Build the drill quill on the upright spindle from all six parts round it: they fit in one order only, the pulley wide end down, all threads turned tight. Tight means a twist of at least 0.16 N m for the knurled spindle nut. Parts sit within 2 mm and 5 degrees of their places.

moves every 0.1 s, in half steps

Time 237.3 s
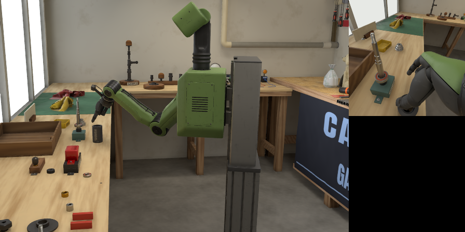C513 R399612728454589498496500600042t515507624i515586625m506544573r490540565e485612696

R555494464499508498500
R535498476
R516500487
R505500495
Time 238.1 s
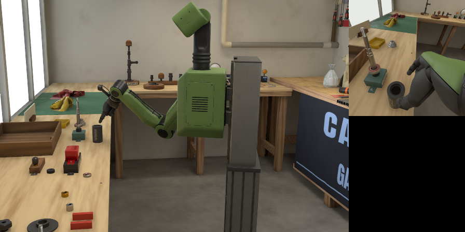C513 R410611722454589500500500600043t515507624i515586625m506544574r490540566e491614696

R488522499500496500500
R484532500500494500500
R482536499500492500500
R484534498500492500500
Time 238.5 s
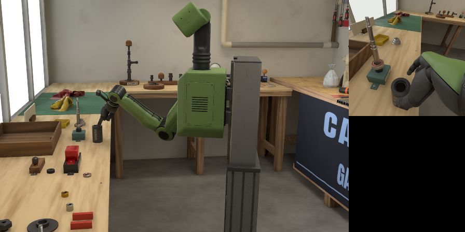C513 R406618722455589498495500600043t515507624i515586625m506544574r490540566e491616695

R486528498500494500500
R490522499500496500500
R492518498500496500500
R496510499
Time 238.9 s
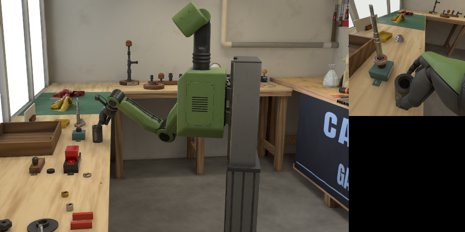C513 R404623721455589496492500600043t515507624i515586625m506544574r490540566e492618693

R498502500
hold
Rt500505500i500495500
Rt500513500i500487500
Ri500487500
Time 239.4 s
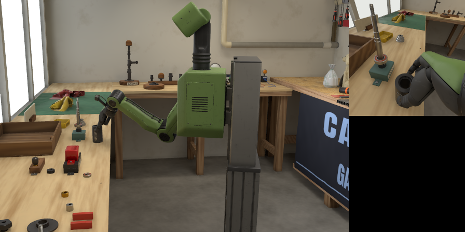C513 R404623721455589496492500600032t515514624i515578625m506544574r490540566e492618693

Rt500511500i500488500
Rt500502500i500497500
Rt501512499i501488498m500500498r500501498
Rt502522496i503478495m500500497r500500497
Rt502525495i503476494m500500497
Rt502528494i503473493m500500497r500500497
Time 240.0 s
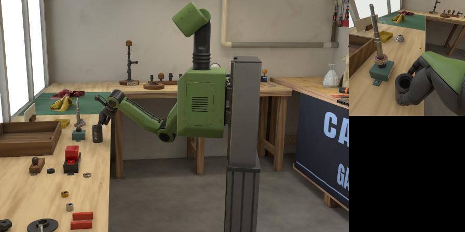C513 R404623721455589496492500600029t515516624i515575625m506544571r490540563e492618693

Rm500500497r500500497
Rm500500497
Rm500500497r500501497
hold
Rm500500497r500501497
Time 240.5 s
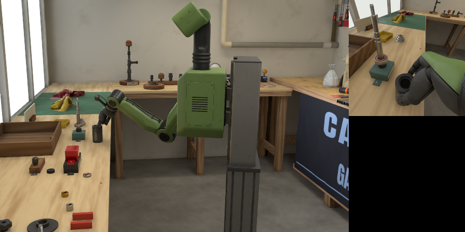C513 R404623721455589496492500600028t514516624i515575625m506544567r490541559e492618693

hold
Rm500500497r500501498
hold
R502500500
Rm500501499r500501499
hold
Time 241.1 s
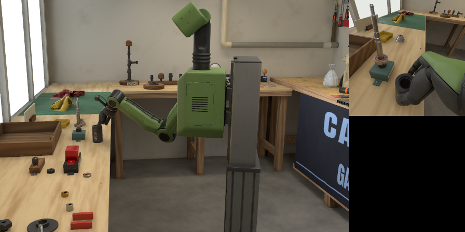C513 R404623721455589496492500600028t515516625i515575625m506544563r490543556e492618693

hold
R501482502500502500500
R500462502
R488432505501502502500
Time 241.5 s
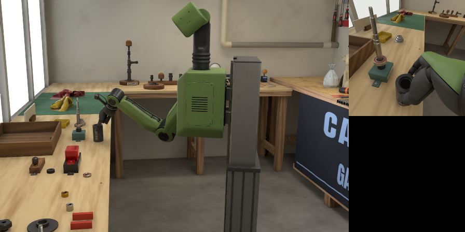C513 R404620722455589497493500600029t513516624i514575625m506545563r490543556e491617693

R484404506
R478392513
R471394517500498500500
R468396521500496500500
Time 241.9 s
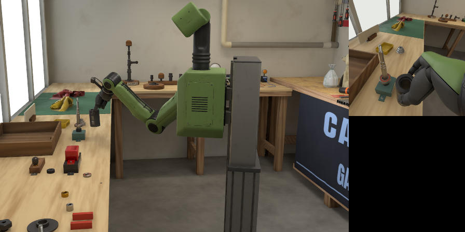C513 R399600725455589497493500600029t513516624i514575625m506545563r490543556e478606695

R468396521500494500500
R467394523500490500500
R467396523502490500500
R468404527501488502500
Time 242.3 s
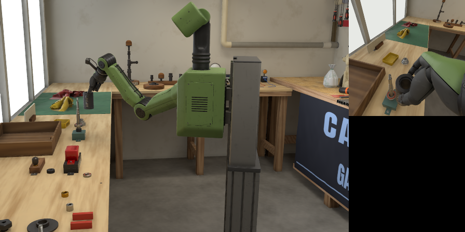C513 R391579730456589493486501599029t513516624i514575625m506545563r490543556e465590696

R469416531501490502500
R474438530501492502500t505528494
R484462523
R493482511500498500500
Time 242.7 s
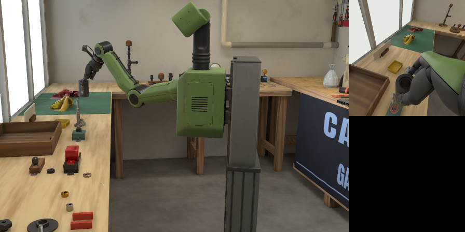C513 R385567736456589490480501598029t514516625i514575625m506545563r490543556e460577696

hold
R504494499
hold
hold
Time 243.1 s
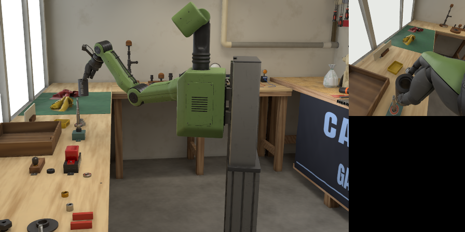C513 R385566737456589490480501598029t514516625i514575625m506545563r490543556e460576696

hold
R505492497
R505490497
hold
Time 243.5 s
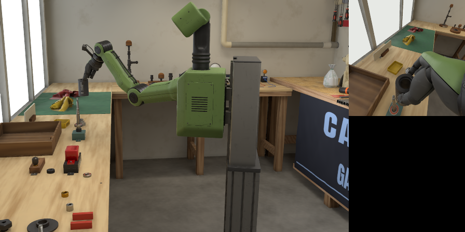C513 R385566737456589490480501598029t514516625i514575625m506545563r490543556e460576696

hold
hold
R489494493500496500500
R476496490500492502500
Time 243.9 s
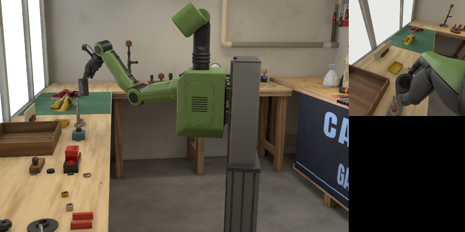C513 R384566737456589490479501598029t514516625i514575625m506545563r490543556e459575696

R469500486500492502500
R469504486500492502500
R482512489
R497522495500500500500
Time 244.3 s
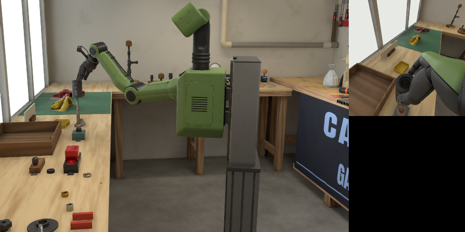C513 R377569734456589487474501596029t514516625i514575625m506545563r490543556e457574693

R502538499500504500500
R504550499502506500500
R503560497500506500500
R503564497500506500500
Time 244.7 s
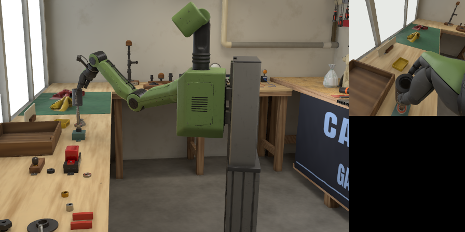C513 R377580735456589489477501597029t514516625i514575625m506545563r490543556e460583693

R503566497
R502564499500504500500
R502562499
R503558497500502500500
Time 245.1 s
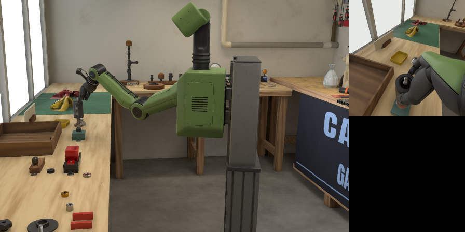C513 R377596735456589490480501598029t514516625i514575625m506545563r490543556e464592692

R503542497
R502524499
R502512499
R503508497
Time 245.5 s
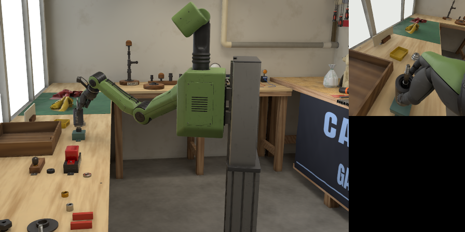C513 R377604735456589490480501598029t514516625i514575625m506545563r490543556e466596692

R502502499t502528493
hold
hold
Rt504537489i506465488
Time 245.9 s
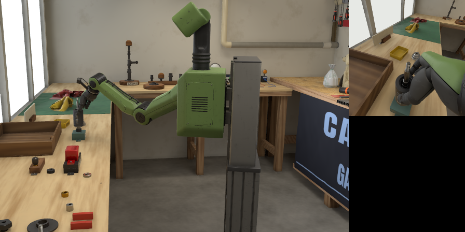C513 R377605734456589490481501598029t514516625i514575625m506545563r490543556e466597692

Rt504539487i506463486
R502498499i506462486
R500504498
R502510500
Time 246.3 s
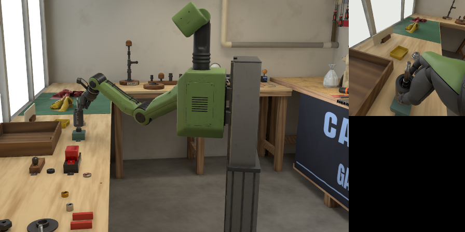C513 R377605734455589490481501598028t513517624i514574625m506545563r490543556e466597692

R502516500500500500500
R500522500
R500528502
R500534502
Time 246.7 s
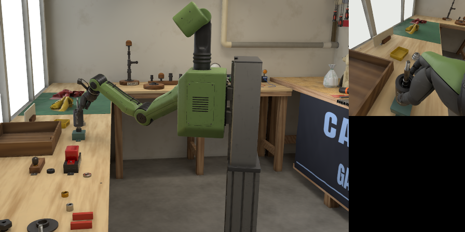C513 R377606734454588491481500598028t515516624i514574625m506545563r490543556e467598692

R500538502
R498542501
R498542501
R500538502
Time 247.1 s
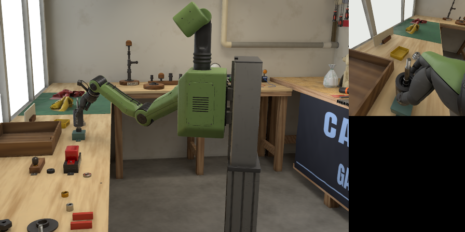C513 R377607734453588491480499598028t518517624i514574625m506545563r490543556e467598692

R500540502
R500534502
R502522500
R502516500
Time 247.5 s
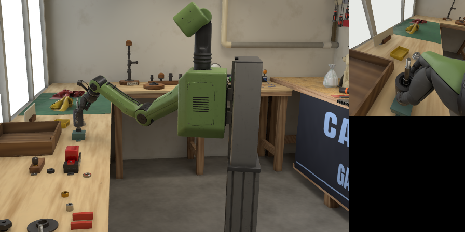C513 R377607734454588491480499598028t518517624i514574625m506545563r490543556e467598692

R502512500
R502510500
hold
hold
R502516499t501530492i505471491
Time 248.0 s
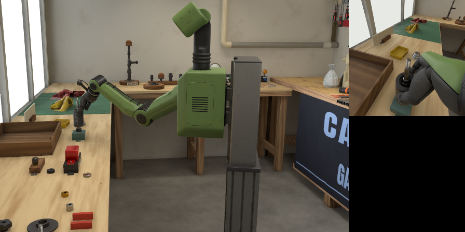C513 R377607734454589491481500598028t517517624i514574625m506545563r490543556e467598692

Rt500510499i502490499
Rt500499500i500501500
Rt499498500i499502500
Rt499497500i499503500
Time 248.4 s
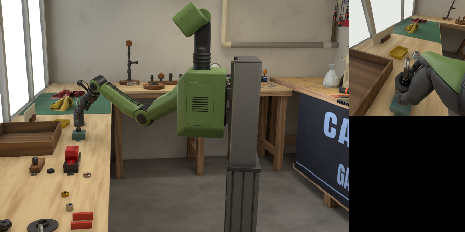C513 R378608734455589491481500598032t518514624i514576625m506545562r490543556e468598692

R500508498t499497500i499504500
R500496498t498494500i501507500m500501504r500498504
R500484498t498496500i501505500m500498508r500499505
R500472498t498499500m500499507r500499505
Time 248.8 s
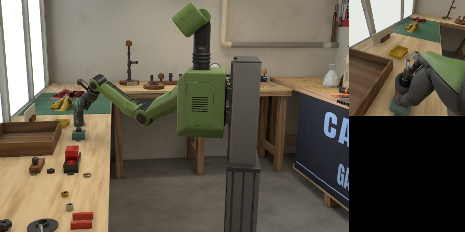C513 R378606734455589491481501598040t517509625i514582625m506545566r490542559e467598692

R502470500i501501500m500500506r500499506
R502470500t499502500m500500505r500499505
R500472500r500499504
R500482500
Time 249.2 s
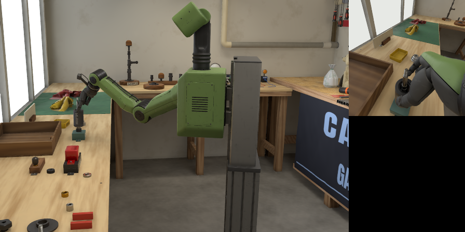C513 R378600734455589490481501598038t515510624i515583625m506544573r490541565e465594692

hold
Rr500500501
Rt500504500i500496500
Rt500511500i500488500
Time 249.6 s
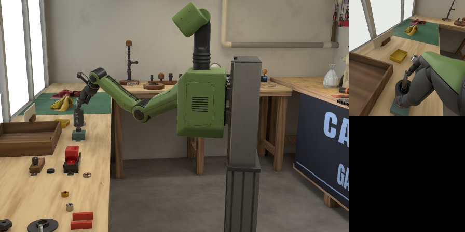C513 R378599734455589490481501598037t515511624i515582625m506544574r490540566e465594692

Rt500511500i500488500
Rt500511500i500489500
Rt500503500
Rt500503500
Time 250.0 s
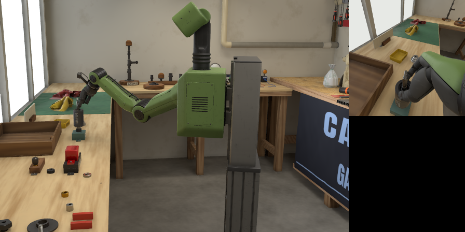C513 R378599734455589490481501598018t515523625i515569626m506544574r490541566e465594692

Rt500500499i500498500
Rt500509498i501490498m500500499r500500499
Rt500502500i500499500m500500501r500499500
Rt500507499i501493498m500500499r500500499
R500502500t499498501i499505501m500500501r500500501
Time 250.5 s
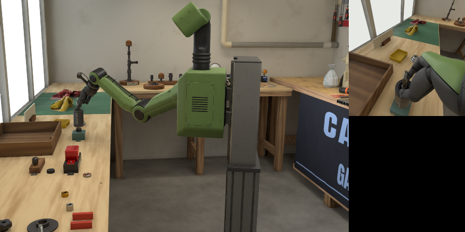C513 R378599734455589490481501598011t515527624i516564625m506544574r490540566e465594692

R500508500t500498501
R500514498
R500520498
R500528500
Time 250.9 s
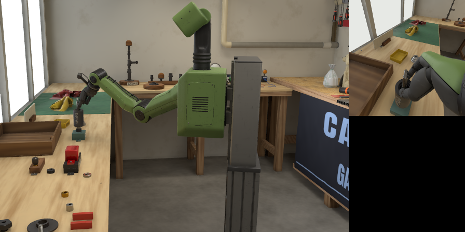C513 R378599734454589491481500598012t516528624i516566625m506544575r490540566e465595692

R498536501t499496500i499503500
R497544503
R495550503t498496500i499504500
R495550503t496496501i498504501
